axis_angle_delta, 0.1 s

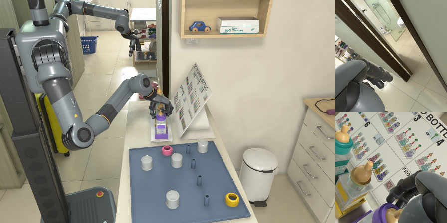R 498 -162 977, -1 -1 -100, 99 15 -1, 56, tips 17 10 124, 27 83 125, 6 83 125, -13 40 66. L 518 424 1119, 0 0 -100, -64 -77 0, 96, tips 17 13 122, 29 -106 123, 6 -107 125, -18 -107 121. Camera 168 -1184 1627, 29 81 -51, 94 -34 0

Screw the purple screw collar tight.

right position: 0.1 -0.1 0.1; rotation: 0.03 -0.02 1.00 24.8; gripper: 5.7; thumb: 0.0 0.0 0.0; index: 0.0 0.0 0.0; middle: 0.0 0.0 0.0; ring: 0.0 0.0 0.0
left position: 0.0 0.0 0.0
